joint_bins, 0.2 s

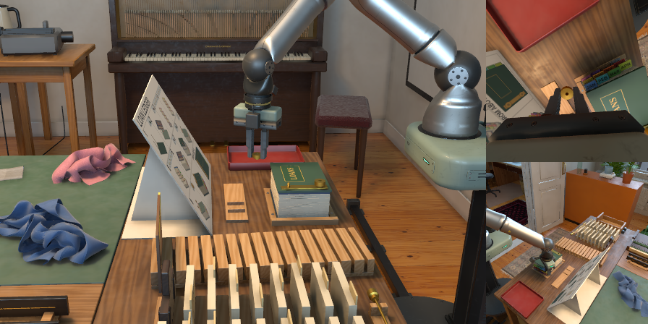R joints 21 49 47 96 -43 54 -24, 577 106 96, 0 0 -100, -91 40 0, 24. Torso joints 525. Base. Camera 689 1434 575, -5 -93 -35, -100 6 1

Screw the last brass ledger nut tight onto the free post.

126 130 144 129 119 137 71 1 128 128 128 128
